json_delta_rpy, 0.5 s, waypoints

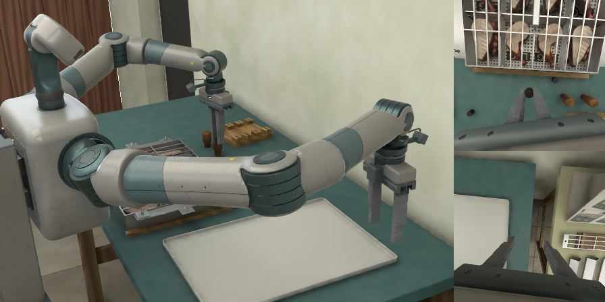R 591 -569 199, 0 0 -100, -20 -98 0, 78. L 640 239 132, 0 0 -100, -8 100 0, 21. Base. Camera -307 -1420 929, 46 79 -40, 85 -53 -5

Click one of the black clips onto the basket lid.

{"right": {"position": {"x": -0.1, "y": 0.0, "z": -0.1}, "rotation": {"roll": -0.1, "pitch": 0.0, "yaw": 0.0}}, "left": {"position": {"x": -55.4, "y": 207.5, "z": -2.3}, "rotation": {"roll": 0.2, "pitch": 0.0, "yaw": 2.7}, "grip": 0.00}, "base": {"forward": 0.1, "left": 0.0, "turn_left": 0.0}}
